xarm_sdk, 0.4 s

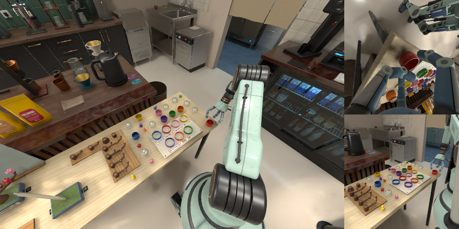R 315 -371 37, -9 49 -87, -14 86 50, 61, tips 0 22 115, 40 23 147, -40 23 147. Base. Camera 35 169 754, 52 -34 -78, -54 -84 0
arm.set_servo_cartesian([314.7, -371.0, 36.7, 150.2, -0.5, -170.2])
arm.set_gripper_position(363)
arm.move_thumb(0.0, 22.4, 114.9)
arm.move_index(40.2, 23.4, 146.8)
arm.move_middle(-39.8, 22.9, 146.8)
base.move(0.0, 0.0, 0.0)

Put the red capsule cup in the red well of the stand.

arm.set_servo_cartesian([313.1, -359.1, 15.6, 150.2, -0.4, -170.3])
arm.set_gripper_position(380)
arm.move_thumb(0.0, 26.4, 109.2)
arm.move_index(40.4, 23.7, 146.8)
arm.move_middle(-39.8, 22.8, 146.8)
base.move(-0.3, 0.2, 0.0)
